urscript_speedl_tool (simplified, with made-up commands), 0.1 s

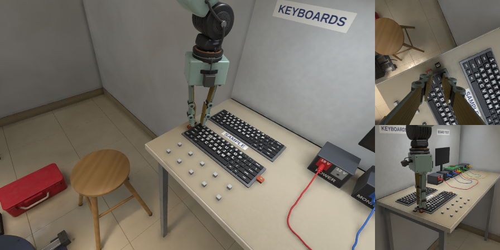R 73 447 564, 0 100 0, 98 0 18, 29. Base. Camera 495, 5 65 76, 100 -8 0

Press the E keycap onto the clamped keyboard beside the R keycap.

speedl(in_tool([0.113, -0.002, 0.013, 0.00, -0.02, -0.46]), a=5)
rq_move(213)
set_base([0.000, 0.000, 0.00])
